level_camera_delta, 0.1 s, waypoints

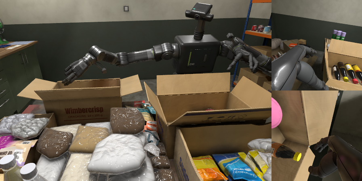R -378 347 893, -84 55 -1, 1 -1 -100, 52, tips 15 13 124, 23 81 125, 6 81 125, -10 41 66, -21 39 60. L 540 298 888, -54 63 -56, -53 27 80, 96, tips 15 12 123, 21 -106 124, 4 -106 125, -13 -107 122, -28 -104 102. Camera 577, -1 42 91, 100 2 0

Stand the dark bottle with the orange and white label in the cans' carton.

R510462500500500481501t500499500i500500500m500500500r500500500l499501499 L500501500500500500500
